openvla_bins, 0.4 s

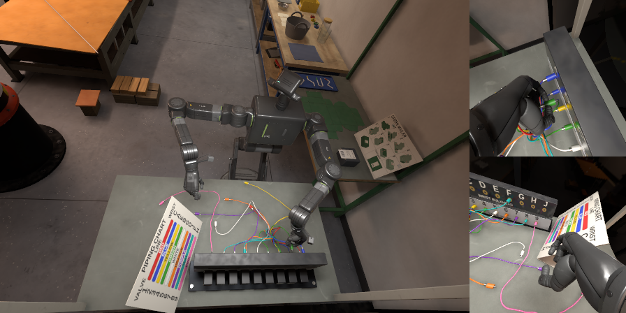R -168 180 1076, 21 60 78, -14 80 -58, 14, tips 18 27 106, 17 68 107, 7 43 74, -10 40 66, -21 40 59. L 270 439 1052, -50 76 42, -82 -25 -51, 2, tips 17 -34 106, 18 -57 108, 7 -45 62, -10 -43 55, -22 -42 50. Base. Camera 2057, 15 -56 -81

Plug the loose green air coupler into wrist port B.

128 128 128 128 128 128 37 128 128 128 128 128 128 128 128 128 128 128 128 128 128 128 126 132 124 131 129 130 0 128 128 127 128 128 128 128 128 129 128 128 128 128 128 128 128 128 128
